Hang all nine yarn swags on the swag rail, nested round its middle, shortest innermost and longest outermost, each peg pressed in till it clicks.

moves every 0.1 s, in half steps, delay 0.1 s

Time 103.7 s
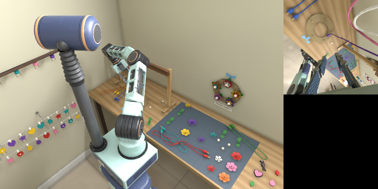C540 R464724539551584481571472565036e480645484

R489564498454438488500e426546519
R493564504456438487500e427546514
R494564512456438487500e433554511
R495562515456438487500e441560509
R501562522456438487500
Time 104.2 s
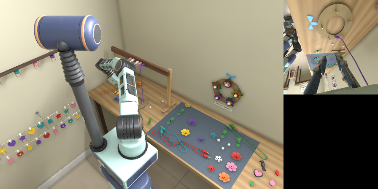C540 R462741541571568483520503598036e461659488

R505560530457438489500
R505560534454438488500
R505560534456440487500
R504552528465448489500
R502536520474462494500
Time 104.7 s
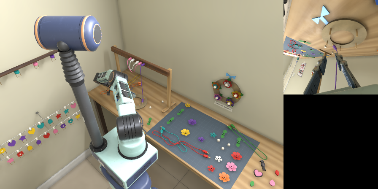C540 R463757549583555500471543586036e451675487

R503518512485480497500
hold
hold
R500500500
hold
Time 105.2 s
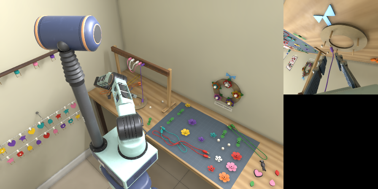C540 R463759550584554504465549580036e450676487

hold
R509502496502486510500
R523506491502472518500e586408507
R536504486504464526500
R538510485503458530500
R538514487501456531500
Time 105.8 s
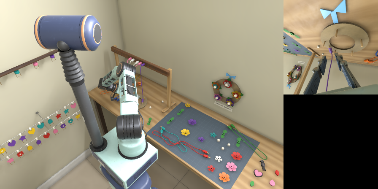C540 R469761548569567526437538568036e471655487

R541524491501456531500
R536530496499466525500e591464476
R525530503499480515500
R512520508499492506500
R503510505
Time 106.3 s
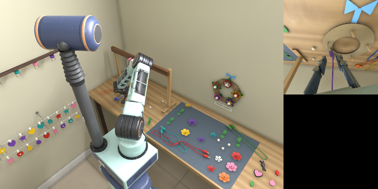C540 R477767548547578541416525549036e489646483

R502502502
hold
hold
R503508505502502502500
R507514511502504502500
R507516513
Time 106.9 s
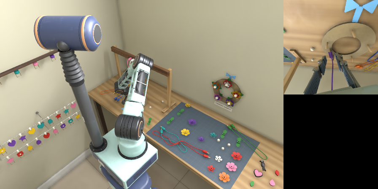C540 R478769549547578541417524550036e489648483

R506512509
R503506503500500502500
hold
R500500500
R500500500500500500464
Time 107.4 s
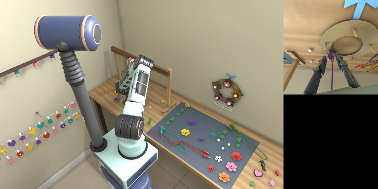C540 R479771550547578541417523551036e490649484

hold
hold
hold
hold
hold
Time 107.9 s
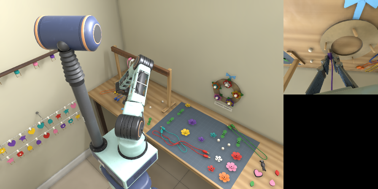C540 R479771550547578541417523551014e490649484

hold
hold
R500486500
R500468500
R500452500500506500500
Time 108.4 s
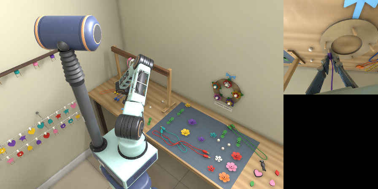C540 R479768550547578541417523551014e490647483

R498446500498514502500
R491446498493532506500e495484495
R485450495492552510500e487504505
R480460492491564514500e480520513
R476466493491566516500e477526515
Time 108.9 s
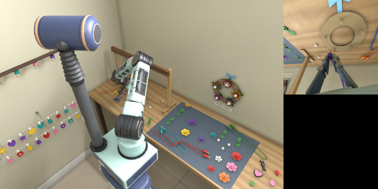C540 R476754550552583519438521576014e488644483

R478472493493564516500e479530515
R478474493497564515500e482528512
R478476493499564515500e488526509
R478474495502566516500
R478476495504566516500
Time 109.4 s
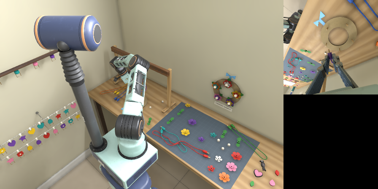C540 R470747548540591488490518598014e484651486

R479474497504564516500
R483478496505554513500
R487484497504540509500
R494492499503522505500
hold
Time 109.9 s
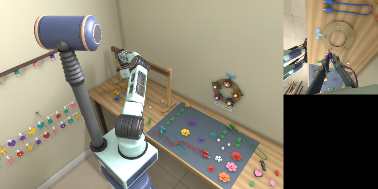C540 R466742547523595477531515594014e485651485

hold
hold
hold
hold
B500501500
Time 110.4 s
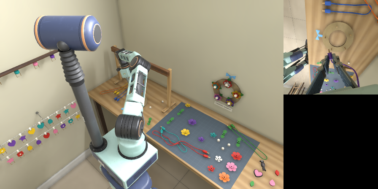C540 R466742547523595477531515594014e485651485

B500505500
B499511500
B499517500
B499522500
B499527500
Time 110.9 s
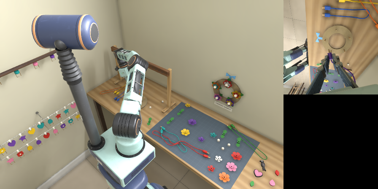C540 R461742551523595478531515594014e480651490

B499531499
B499533499
B498535500
B498536500
B498536499
